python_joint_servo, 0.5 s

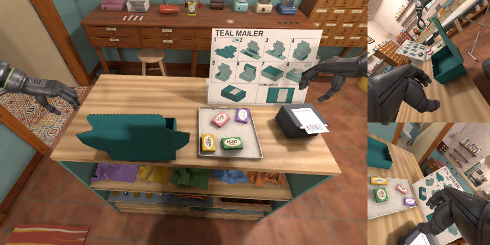R joints 124 82 -116 106 106 -57 -14, 497 -353 1066, 6 4 -100, 82 56 7, 42, tips 13 12 105, 17 67 105, 3 66 105, -11 67 102, -23 68 92. L joints 86 73 -88 81 132 -72 -74, 504 361 992, 4 -13 -99, -27 95 -14, 41, tips 13 -13 104, 18 -67 105, 4 -67 105, -11 -67 102, -23 -68 91. Torso joints 709. Base. Head 0 50. Camera 130 -1 1375, 64 0 -77, 0 -100 0
right.servo_j([2.173, 1.429, -2.021, 1.842, 1.843, -0.988, -0.237])
right.gripper.move(0.042)
right.move_thumb(0.013, 0.012, 0.105)
right.move_index(0.017, 0.067, 0.105)
right.move_middle(0.003, 0.066, 0.105)
right.move_ring(-0.011, 0.067, 0.102)
right.move_little(-0.023, 0.068, 0.092)
left.servo_j([1.507, 1.270, -1.534, 1.416, 2.302, -1.259, -1.288])
left.gripper.move(0.041)
left.move_thumb(0.013, -0.013, 0.104)
left.move_index(0.018, -0.067, 0.105)
left.move_middle(0.004, -0.067, 0.105)
left.move_ring(-0.011, -0.067, 0.102)
left.move_little(-0.023, -0.068, 0.091)
torso.move(0.709)
base.move(0.000, 0.000, 0.000)
head.move(-0.001, 0.872)

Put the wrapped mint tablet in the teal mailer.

right.gripper.move(0.056)
right.move_thumb(0.013, 0.003, 0.106)
right.move_index(0.018, 0.078, 0.107)
right.move_middle(0.003, 0.073, 0.106)
right.move_ring(-0.011, 0.056, 0.099)
right.move_little(-0.022, 0.062, 0.092)
left.servo_j([1.507, 1.269, -1.533, 1.412, 2.302, -1.261, -1.289])
left.gripper.move(0.042)
left.move_thumb(0.013, -0.012, 0.105)
left.move_index(0.017, -0.067, 0.105)
left.move_little(-0.023, -0.068, 0.092)
